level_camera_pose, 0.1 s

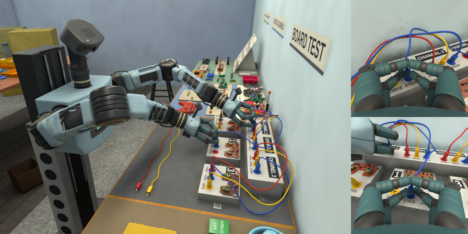R 152 464 817, 91 40 -8, -7 -4 -100, 0, tips 19 -4 109, 19 8 109, -19 16 130, -19 -6 125. L 305 436 873, 79 38 -49, -55 6 -83, 0, tips 19 4 109, 19 -8 109, -19 -16 131, -19 7 127. Base. Camera 539, -1 43 90, 100 1 0
R538616454591540492493496400000t500500500i500500500m500500500r500500500 L576609468579538451445506417000t500500500i500500500m500500500r500500500 B500500500

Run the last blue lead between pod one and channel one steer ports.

R538617454t500501498i500497498m500486494r500512494 L576610468579538451445506417000t500499499i500503499m500514494r500487493
